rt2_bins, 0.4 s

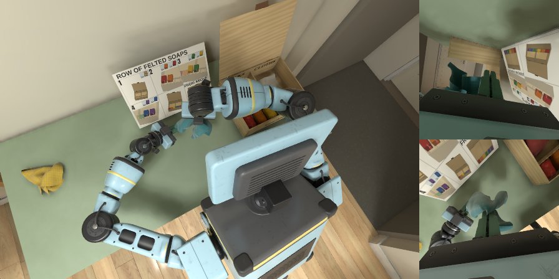R 494 32 1116, 16 -9 -98, -48 -88 0, 2. L 552 79 951, 17 -92 -35, 98 18 2, 2. Base. Camera 225 214 1868, 22 -23 -95, -48 -87 10

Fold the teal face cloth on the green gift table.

0 127 103 118 137 131 145 254 123 159 156 155 134 128 247 128 128 128
